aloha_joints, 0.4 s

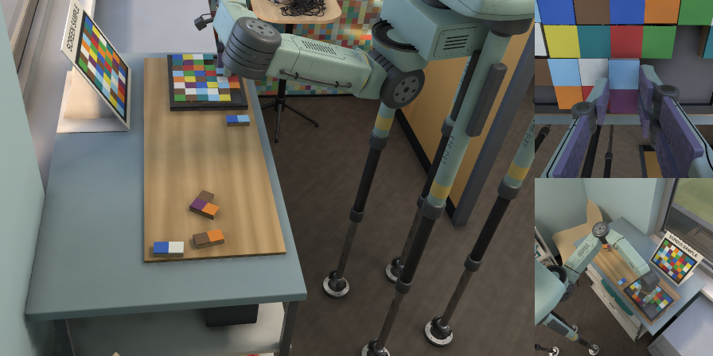R joints -7 108 86 114 72 86 -95, 495 -350 55, 0 0 -100, -20 -98 0, 27. Torso joints 583. Base. Camera 943 936 879, -32 -68 -66, -93 35 9
[-0.114, 1.888, 1.509, 1.985, 1.253, 1.495, -1.663, 0.22, 0.583, 0.000, 0.000, 0.000]

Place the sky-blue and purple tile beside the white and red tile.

[-0.114, 1.886, 1.514, 1.985, 1.257, 1.492, -1.664, 0.14, 0.583, 0.000, 0.000, 0.000]
